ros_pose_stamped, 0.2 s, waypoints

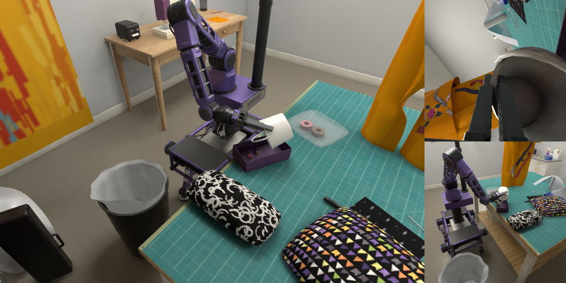R 294 422 159, -21 98 -3, -49 -13 -86, 6. Camera 997 726 730, -59 -48 -65, -63 78 0
pose: {position: {x: 0.2944, y: 0.4222, z: 0.1591}, orientation: {x: -0.708, y: 0.116, z: 0.255, w: 0.649}}
gripper: {position: 0.0063}

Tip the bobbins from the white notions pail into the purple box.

pose: {position: {x: 0.3010, y: 0.4172, z: 0.1562}, orientation: {x: -0.680, y: 0.131, z: 0.282, w: 0.664}}
gripper: {position: 0.0000}
